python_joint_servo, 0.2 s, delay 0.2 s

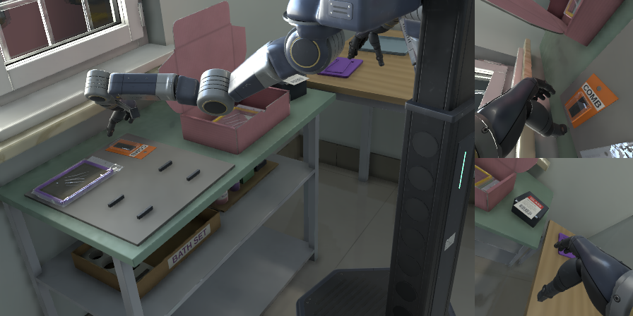R joints 93 20 -50 128 40 -104 -18, 342 -361 141, 0 0 -100, 100 0 0, 96, tips 15 -12 123, 21 106 124, 4 106 125, -13 107 122, -28 104 102. L joints 18 63 37 34 14 -84 -121, 676 381 84, 44 10 -89, -31 95 -5, 72, tips 15 -4 124, 21 -91 125, 4 -91 125, -12 -91 121, -28 -93 108. Torso joints 557. Base. Camera -588 1017 747, 66 -56 -51, -68 -73 -7
right.servo_j([1.627, 0.344, -0.868, 2.236, 0.693, -1.823, -0.319])
right.gripper.move(0.096)
right.move_thumb(0.015, -0.012, 0.123)
right.move_index(0.021, 0.106, 0.124)
right.move_middle(0.004, 0.106, 0.125)
right.move_ring(-0.013, 0.107, 0.122)
right.move_little(-0.028, 0.104, 0.102)
left.servo_j([0.319, 1.097, 0.644, 0.599, 0.248, -1.463, -2.107])
left.gripper.move(0.072)
left.move_thumb(0.015, -0.004, 0.124)
left.move_index(0.021, -0.091, 0.125)
left.move_middle(0.004, -0.091, 0.125)
left.move_ring(-0.012, -0.091, 0.121)
left.move_little(-0.028, -0.093, 0.108)
torso.move(0.557)
base.move(0.000, 0.000, 0.000)

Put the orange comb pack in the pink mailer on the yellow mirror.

left.servo_j([0.347, 1.068, 0.646, 0.505, 0.263, -1.370, -2.166])
left.move_thumb(0.015, -0.004, 0.125)
left.move_index(0.021, -0.090, 0.125)
left.move_middle(0.005, -0.091, 0.125)
left.move_ring(-0.013, -0.091, 0.121)
